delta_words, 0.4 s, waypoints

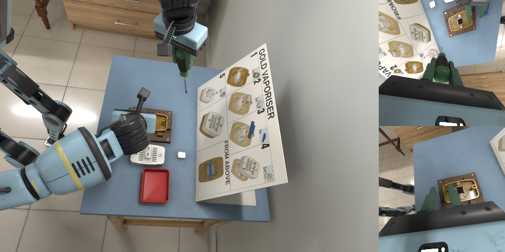R -39 668 392, 0 71 70, 100 1 0, 30. L 72 481 446, 21 98 8, -83 14 54, 29. Camera 758, 16 87 47, 98 -18 0

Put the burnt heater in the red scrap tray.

R right 47 down 21 away 5 tipaway 0 L right 0 close 28
